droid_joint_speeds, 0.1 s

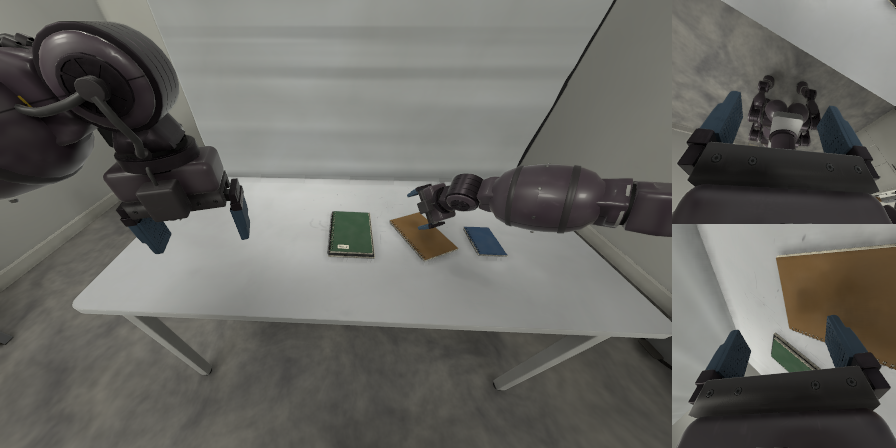R joints 70 83 -51 98 52 -36 -47, 795 -401 81, 64 9 -76, -75 -10 -65, 94. L joints 113 63 -58 126 -83 100 -91, 589 99 297, 0 0 -100, 0 -100 0, 94. Torso joints 81. Camera 334 -20 504, 72 -18 -67, -24 -97 0

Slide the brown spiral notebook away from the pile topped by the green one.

[-0.02, -0.02, 0.00, -0.02, -0.03, 0.02, 0.01, 0.00, 0.00, 0.00, 0.00, 0.01, 0.00, 0.00, 0.00, 0.00, 0.000]
